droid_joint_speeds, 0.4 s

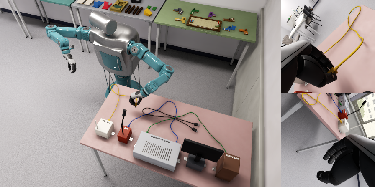R joints 111 72 -80 140 85 -60 -4, 446 -191 133, 32 -11 -94, 34 94 0, 30, tips 15 24 124, 21 69 126, 5 69 125. L joints 45 72 -9 95 107 -89 -61, 488 417 94, 11 2 -99, -29 96 -2, 9, tips 15 -36 124, 20 -59 125, 4 -59 125. Torso joints 163. Base. Camera 1259 851 1286, -56 -29 -77, -44 90 -1

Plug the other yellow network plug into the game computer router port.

[0.00, 0.00, 0.00, 0.00, 0.00, 0.00, 0.00, 0.69, 0.000, 0.000, 0.000, 0.000, 0.000, 0.000, 0.000, 0.000, 0.000, 0.09, -0.05, -0.06, -0.02, -0.05, -0.07, -0.03, 1.00, 0.000, 0.000, 0.000, 0.000, 0.000, 0.000, 0.000, 0.000, 0.000, 0.001, 0.000, 0.000, 0.000]
